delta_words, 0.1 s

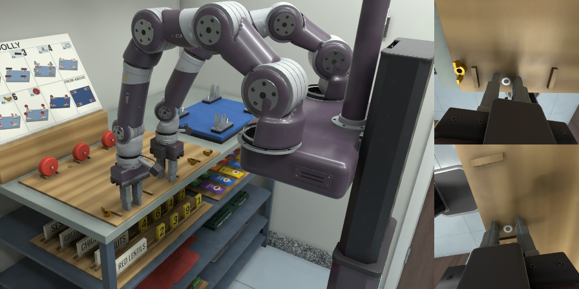R -128 613 1089, -1 100 0, -86 -1 51, 32. L -207 613 928, 0 100 0, 65 0 76, 26. Base. Camera 634, 2 42 91, 100 -5 0

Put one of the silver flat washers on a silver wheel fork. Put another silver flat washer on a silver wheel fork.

R down 2 close 20 L down 2 near 1 tipaway 0 close 14 B500500500
